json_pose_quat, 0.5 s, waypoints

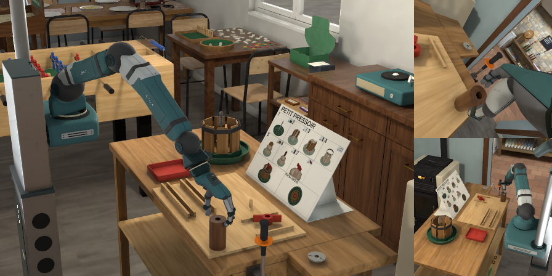R 346 -644 973, -1 0 -100, 40 -92 -1, 66, tips 15 6 124, 21 87 126, 4 87 125. Base. Camera -367 -2143 1882, 38 85 -37, 91 -41 0
{"arm": {"position": [0.346, -0.644, 0.973], "rotation": [0.002, -0.978, -0.206, 0.007], "gripper": 0.066, "thumb": [0.015, 0.006, 0.124], "index": [0.021, 0.087, 0.126], "middle": [0.004, 0.087, 0.125]}, "base": [0.000, 0.000, 0.000]}

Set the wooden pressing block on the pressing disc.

{"arm": {"position": [0.346, -0.644, 0.954], "rotation": [-0.002, -0.978, -0.208, 0.005], "middle": [0.004, 0.088, 0.125]}}
